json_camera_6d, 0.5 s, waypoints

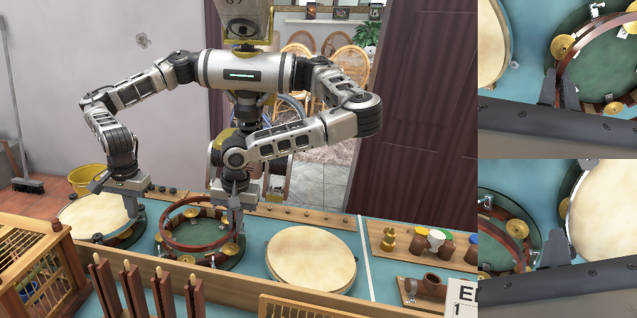R -279 142 782, 0 88 48, -97 -12 21, 0. L -9 169 754, 0 88 48, -97 -12 21, 8. Base. Camera 1398, 0 -88 -48
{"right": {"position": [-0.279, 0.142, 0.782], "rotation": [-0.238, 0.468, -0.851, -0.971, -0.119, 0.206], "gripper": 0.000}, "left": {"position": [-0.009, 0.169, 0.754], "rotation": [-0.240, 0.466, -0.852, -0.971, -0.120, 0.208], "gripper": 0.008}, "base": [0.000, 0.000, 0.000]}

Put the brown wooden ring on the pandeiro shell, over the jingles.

{"right": {"position": [-0.279, 0.142, 0.782], "rotation": [-0.241, 0.468, -0.850, -0.971, -0.121, 0.208], "gripper": 0.000}, "left": {"position": [-0.009, 0.187, 0.764], "rotation": [-0.241, 0.466, -0.851, -0.971, -0.121, 0.208], "gripper": 0.000}, "base": [0.000, 0.000, 0.000]}
